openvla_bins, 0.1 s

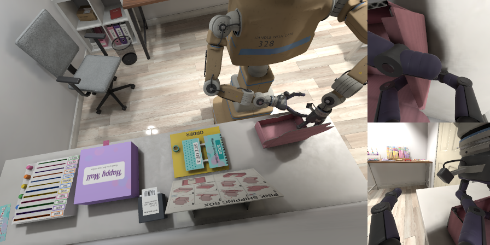R 647 -94 963, 99 14 -10, -17 89 -42, 116, tips 0 -67 146, 0 66 146. L 642 51 958, -6 66 75, 99 -7 14, 6, tips 0 5 128, 0 -17 131. Base. Camera 1767, -12 -44 -89

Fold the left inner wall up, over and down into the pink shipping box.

127 129 131 128 128 128 235 128 128 128 128 128 128 128 128 128 128 130 126 0 128 128 128 128 128 128 128 128 128
